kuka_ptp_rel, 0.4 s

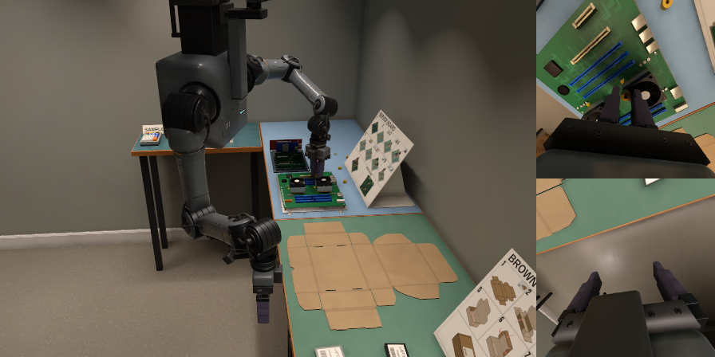R joints -3 -5 39 121 -5 -115 -48, 313 -447 99, 0 0 -100, 24 -97 0, 94. L joints 51 78 -78 125 -72 -21 16, 297 364 87, 0 0 -100, 89 -45 0, 23. Torso joints 498. Base. Camera 578 -1293 897, -25 86 -45, 96 28 -1

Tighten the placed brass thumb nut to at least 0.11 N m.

L: PTP_REL {A1 1.03, A2 0.08, A3 -1.33, A4 0.09, A5 0.41, A6 -0.18, A7 48.28}
